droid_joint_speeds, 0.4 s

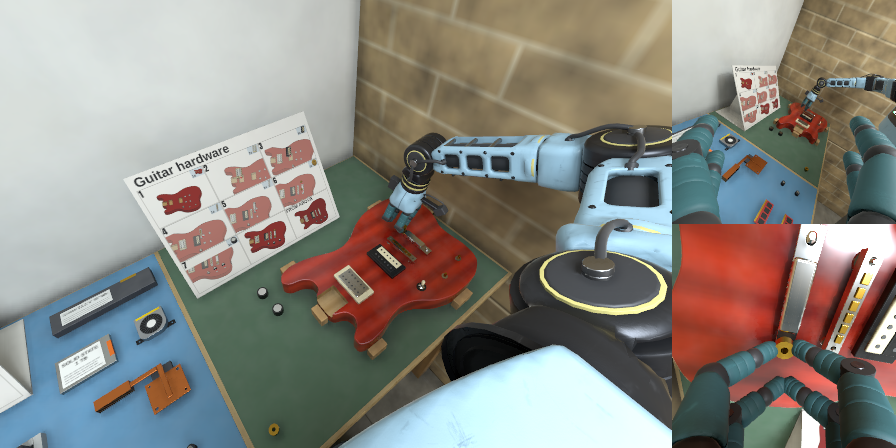R joints 62 82 -87 89 -93 57 84, 432 -491 74, 12 3 -99, -22 98 0, 10, tips 18 -12 130, 19 14 130, -19 5 127, -19 -4 128. L joints -26 46 50 106 -43 92 -136, 352 362 360, 36 -92 -14, -85 -38 37, 112, tips 19 66 131, 19 -66 131, -19 -66 131, -19 66 131. Torso joints 829. Base. Head -38 49. Camera 114 -49 664, 52 -40 -75, -61 -79 0

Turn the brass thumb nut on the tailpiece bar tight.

[-0.01, 0.01, 0.01, 0.00, -0.01, 0.00, 0.11, 1.00, 0.000, 0.000, 0.000, 0.000, 0.000, 0.000, 0.000, 0.000, 0.000, 0.000, 0.000, 0.000, 0.00, 0.00, 0.00, 0.00, 0.00, 0.00, 0.00, 0.00, 0.000, 0.000, 0.000, 0.000, 0.000, 0.000, 0.000, 0.000, 0.000, 0.000, 0.000, 0.000, 0.000, 0.000, 0.000, 0.000, 0.00, 0.00]
